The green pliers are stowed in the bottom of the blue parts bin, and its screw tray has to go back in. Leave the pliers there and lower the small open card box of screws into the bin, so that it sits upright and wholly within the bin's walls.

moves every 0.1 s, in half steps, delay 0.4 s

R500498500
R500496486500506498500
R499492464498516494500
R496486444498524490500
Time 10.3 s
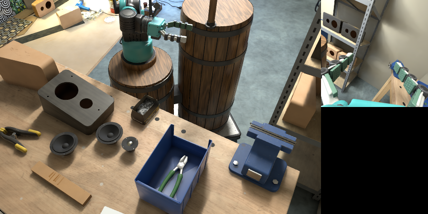C549 R525656484596507471473480406116

R494484434500530488500
R490484430500534488500
R486486432500534488500
R484490436502534488500
R482492436506536486496
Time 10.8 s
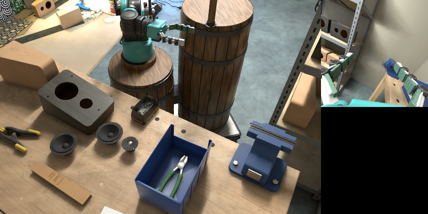C549 R524654474591501459460481411116

R482496440508536486500
R480500445508536488494
R478504447510534490500
R478508449512534490500
R479514453514534490497
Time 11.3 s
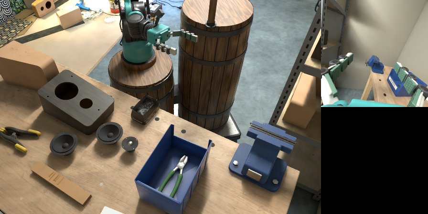C549 R520651456573493432432489428116

R477520457516532490495
R475524461518532491500
R477528463520532493500
R477532467520532495500
R477534471520530495497
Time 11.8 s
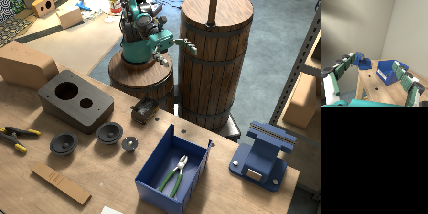C549 R514654442547495412412504452107

R475536477522530495500
R473538479522530497500
R473540483524530499500
R474540487524530499496
R472540493524528499500
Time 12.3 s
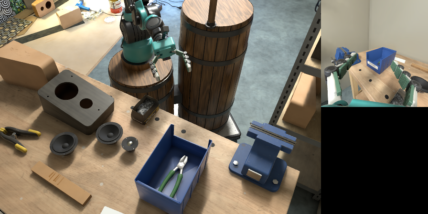C549 R507663432520509402403516482102

R472540497524528499500
R472540503524528501500
R472540507524528501500
R472540511524528501500
R472538515526528503500
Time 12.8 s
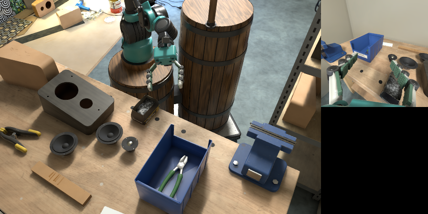C549 R499675429493531405402518513098

R473536519526526503500
R475534525526526501500
R479530527524524501500
R485522522520518503500
R490514516512512502500
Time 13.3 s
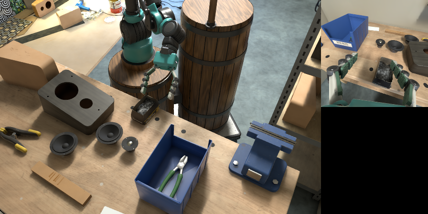C549 R491687431469551420410510541098

hold
R498498502502502500500
hold
hold
hold
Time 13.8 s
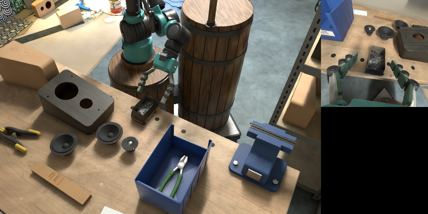C549 R486693437456562435418501557098

hold
hold
R502496502
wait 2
R498500500
R492512500500498500500
R488526498500498500496
R484538492500498500500
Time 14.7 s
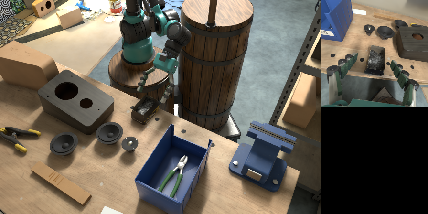C549 R486693437456563436418500557098

R484544486500498500491
R486540486
R490530488500500500495
R494522490
R496516494
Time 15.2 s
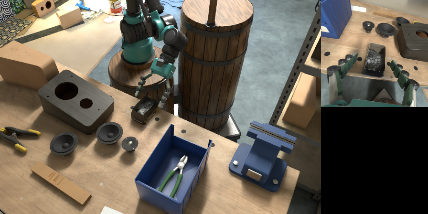C549 R483700435457563435417500556096

R498506498
hold
R500498502500500500483
hold
hold
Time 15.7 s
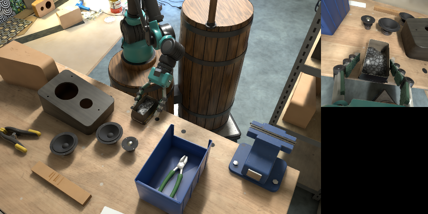C549 R481708432457563435417500556086

hold
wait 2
R502482500
R502464500
R500444502
R502424500500498500500
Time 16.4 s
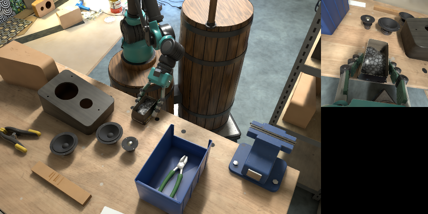C549 R481708432456563435417500556071

R506410494
R508404486498498502500
R513406470
R521414455498498500500
R528428439498496500500
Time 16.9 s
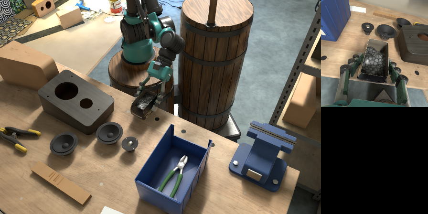C549 R481697432457563436417500555071

R532444425
R536464417
R537480413498498502500
R539490413
R539494413498496500500
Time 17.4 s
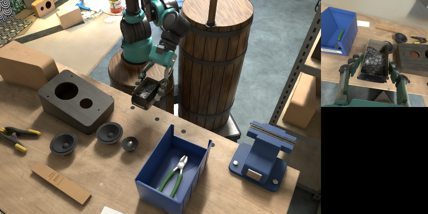C549 R485673422459564435416500554071

R539496413
R539498413
R541500413498496500500
R540500415
R534500425
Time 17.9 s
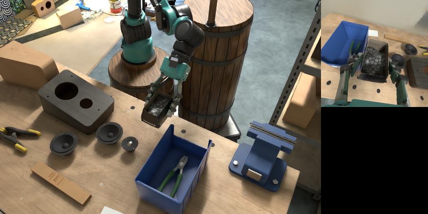C549 R496669397459563434415499552071

R530500437498498500500
R523500453
R515498470
R508496486
hold
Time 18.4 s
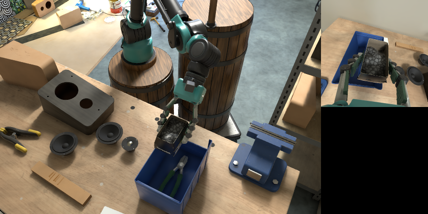C549 R506670372461563433414500551071

hold
hold
hold
hold
hold
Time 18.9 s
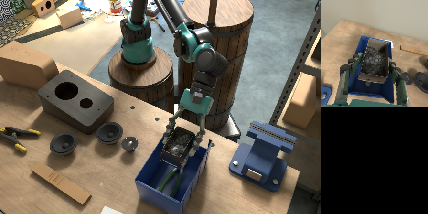C549 R509671364461563433413500550071

R500494504
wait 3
R498514498498498500500
R496536490498496500500
R489556478
R485568472
R483574470
R483572472
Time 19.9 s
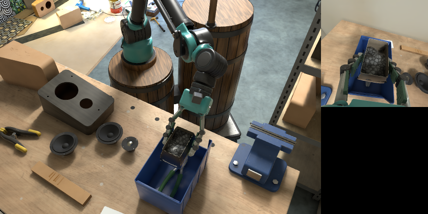C549 R509672364462563432413500549071

R487560478
R492548488
R498534496
R500522500
R500512502
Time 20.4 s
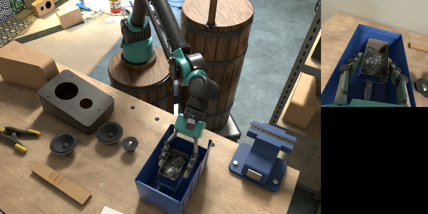C549 R505692356462562431412500548071

R500506502
hold
R502496504
hold
hold
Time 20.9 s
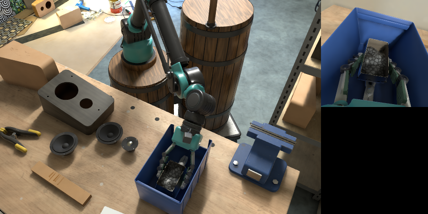C549 R504703354462562431412500548071

R500498502500500500509
hold
hold
hold
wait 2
R502486506
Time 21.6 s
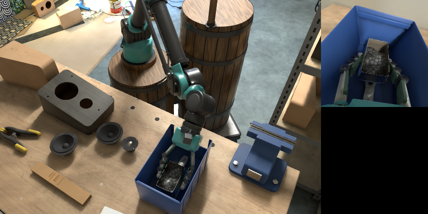C549 R504703353462562432412500548074

R506466512
R513444522
R517424534
R521414541
R523414545
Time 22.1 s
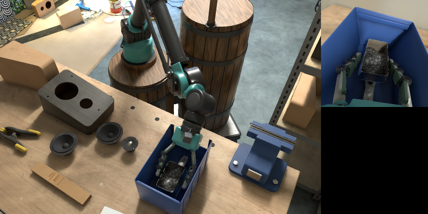C549 R504702354462562432412500548080

R525416547500500500519
R527416549
R523422545500500500536
R519436537
R511458524
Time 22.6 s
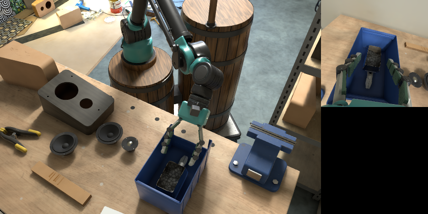C549 R509681364462563432412500548080

R506482510
hold
R500498502
hold
hold
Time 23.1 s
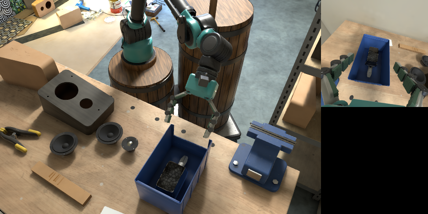C549 R514664373463563432412500548116

hold
hold
hold
hold
hold
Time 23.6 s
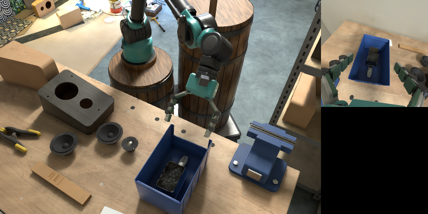C549 R515665373463563432412500548116

hold
hold
hold
hold
hold
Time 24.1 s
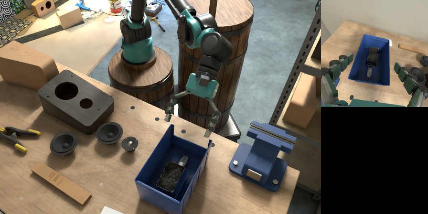C549 R515665373463563432412500548116

done
